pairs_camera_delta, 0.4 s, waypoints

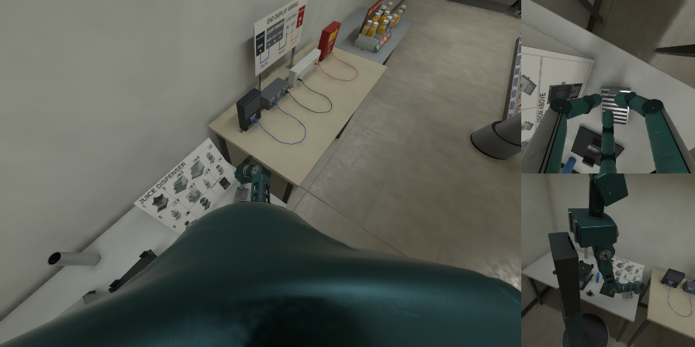R -98 49 931, -22 42 88, 72 68 -14, 23, tips 0 -20 152, 17 10 153, -17 10 153. Base. Camera 930, 0 -47 -88

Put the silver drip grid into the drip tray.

position x=+0 y=+21 z=+41 rotation rx=+0.0 ry=-0.7 rz=-0.2 grip=-1 index index_x=+0 index_y=+0 index_z=+1 middle middle_x=+1 middle_y=+0 middle_z=+0 | base forward=+0 left=+0 turn_left=+0.0
